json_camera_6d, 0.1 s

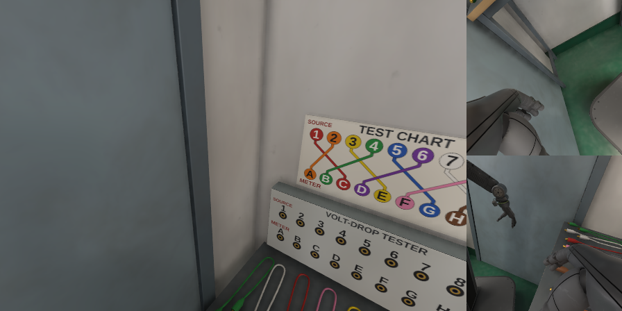R 369 531 277, -29 96 3, -78 -26 58, 81, tips 13 -11 103, 20 89 104, 5 90 105, -9 33 56, -18 33 50. L -207 737 351, -12 99 9, -21 6 -98, 81, tips 13 10 103, 18 -89 104, 3 -90 105, -11 -90 102, -24 -88 86. Base. Head 10 24. Camera 1608, 0 -91 -41
{"right": {"position": [0.369, 0.531, 0.277], "rotation": [-0.557, -0.149, -0.817, -0.776, -0.256, 0.576], "gripper": 0.081, "thumb": [0.013, -0.011, 0.103], "index": [0.020, 0.089, 0.104], "middle": [0.005, 0.090, 0.105], "ring": [-0.009, 0.033, 0.056], "little": [-0.018, 0.033, 0.050]}, "left": {"position": [-0.207, 0.737, 0.351], "rotation": [0.971, 0.139, -0.196, -0.206, 0.063, -0.976], "gripper": 0.081, "thumb": [0.013, 0.010, 0.103], "index": [0.018, -0.089, 0.104], "middle": [0.003, -0.090, 0.105], "ring": [-0.011, -0.090, 0.102], "little": [-0.024, -0.088, 0.086]}, "base": [0.000, 0.000, 0.000], "head": [0.179, 0.422]}

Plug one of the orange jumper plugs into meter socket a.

{"right": {"position": [0.368, 0.531, 0.276], "rotation": [-0.557, -0.147, -0.817, -0.776, -0.257, 0.575], "gripper": 0.081, "thumb": [0.013, -0.010, 0.103], "index": [0.020, 0.089, 0.104], "middle": [0.005, 0.090, 0.105], "ring": [-0.009, 0.033, 0.056], "little": [-0.018, 0.033, 0.051]}, "left": {"position": [-0.207, 0.737, 0.351], "rotation": [0.971, 0.138, -0.196, -0.206, 0.064, -0.976], "gripper": 0.081, "thumb": [0.013, 0.010, 0.103], "index": [0.018, -0.089, 0.104], "middle": [0.003, -0.090, 0.105], "ring": [-0.011, -0.090, 0.102], "little": [-0.024, -0.088, 0.086]}, "base": [0.039, 0.019, 0.077], "head": [0.179, 0.422]}
